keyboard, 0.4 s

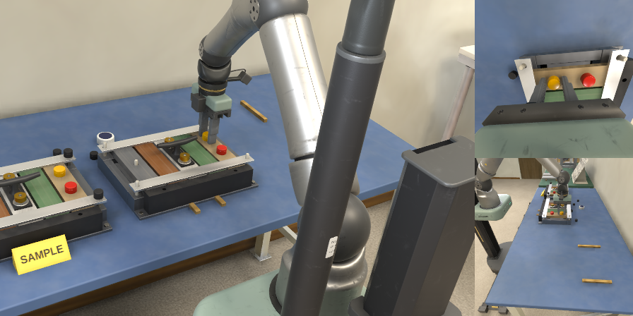R 11 745 1312, 0 100 0, 55 0 -83, 31. Base. Camera 1592, 6 52 85, 99 -11 0

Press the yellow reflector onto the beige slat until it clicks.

> r16
